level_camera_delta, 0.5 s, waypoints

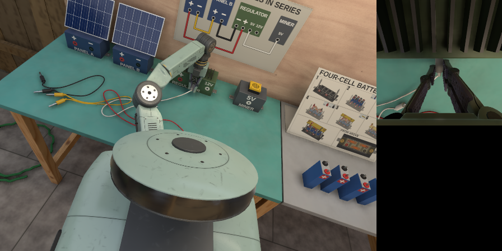R 182 744 876, 0 100 0, 97 0 -26, 16. Base. Camera 1761, 16 76 63, 98 -21 0

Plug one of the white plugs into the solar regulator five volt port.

R504499518504499499485
